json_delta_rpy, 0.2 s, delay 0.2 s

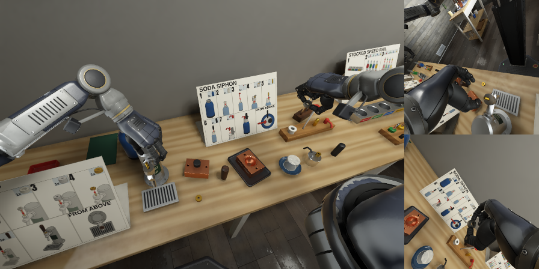R 421 -458 376, 27 -20 -94, 94 27 21, 9, tips 17 30 106, 18 62 108, 6 45 64, -10 42 58, -22 41 52. L 441 37 289, 0 -1 -100, 69 73 -1, 45, tips 15 -17 125, 24 -76 126, 6 -77 125, -10 -40 66, -21 -39 60. Base. Head -17 49. Camera 108 -25 727, 63 -20 -75, -30 -95 0

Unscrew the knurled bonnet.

{"right": {"grip": 0.06}, "left": {"position": {"x": 2.2, "y": 6.6, "z": -10.0}, "rotation": {"roll": -0.2, "pitch": 0.0, "yaw": -3.9}}}
